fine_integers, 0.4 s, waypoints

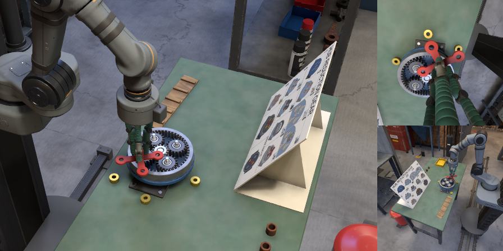R 446 -62 120, -1 -1 -100, -62 -78 1, 20. Base. Camera 858 -919 1135, -22 68 -70, 94 34 3
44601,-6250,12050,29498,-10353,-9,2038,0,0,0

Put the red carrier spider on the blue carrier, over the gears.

47361,765,11651,30473,-7454,66,1345,-3,13,0
